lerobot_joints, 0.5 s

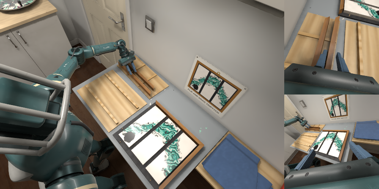R joints -25 53 64 126 -63 85 -24, 323 -359 306, 57 67 -48, 71 -69 -12, 110. L joints 68 62 -76 54 -55 78 -93, 520 431 82, 15 -61 -78, -97 -24 0, 31. Torso joints 363. Base. Camera 261 -317 958, 23 51 -83, 91 -41 -1
{"right_j1.pos": -25.0, "right_j2.pos": 53.2, "right_j3.pos": 64.1, "right_j4.pos": 125.7, "right_j5.pos": -63.1, "right_j6.pos": 84.6, "right_j7.pos": -24.3, "right_grip.pos": 100, "left_j1.pos": 67.7, "left_j2.pos": 62.3, "left_j3.pos": -76.1, "left_j4.pos": 54.5, "left_j5.pos": -55.0, "left_j6.pos": 78.5, "left_j7.pos": -92.8, "left_grip.pos": 28, "t1.pos": 363.3, "forward.pos": 0.0, "left.pos": 0.0, "turn_left.pos": 0.0}

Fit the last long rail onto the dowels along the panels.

{"right_j1.pos": -25.0, "right_j2.pos": 53.2, "right_j3.pos": 64.1, "right_j4.pos": 125.7, "right_j5.pos": -63.1, "right_j6.pos": 84.6, "right_j7.pos": -24.3, "right_grip.pos": 100, "left_j1.pos": 65.7, "left_j2.pos": 60.9, "left_j3.pos": -76.2, "left_j4.pos": 53.7, "left_j5.pos": -54.8, "left_j6.pos": 76.5, "left_j7.pos": -93.8, "left_grip.pos": 28, "t1.pos": 363.3, "forward.pos": 0.0, "left.pos": -0.2, "turn_left.pos": 0.0}
